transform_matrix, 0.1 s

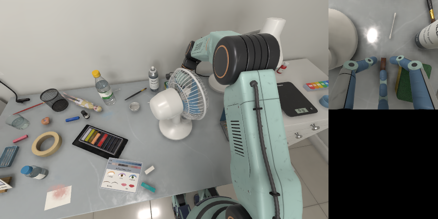R 546 59 33, -14 38 -91, 95 -20 -23, 34, tips 0 -25 147, 22 13 146, -21 12 146. Base. Head -10 56. Camera 53 198 635, 55 -10 -83, -17 -98 0
matrix: 0.271 0.952 -0.145 0.546 0.902 -0.199 0.383 0.059 0.336 -0.234 -0.912 0.033; gripper: 0.034; thumb: 0.000 -0.025 0.147; index: 0.022 0.013 0.146; middle: -0.021 0.012 0.146
base: 0.000 0.000 0.000
head: -0.176 0.976

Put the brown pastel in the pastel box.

matrix: 0.282 0.948 -0.149 0.546 0.899 -0.207 0.385 0.059 0.335 -0.243 -0.911 0.032; middle: -0.022 0.012 0.147
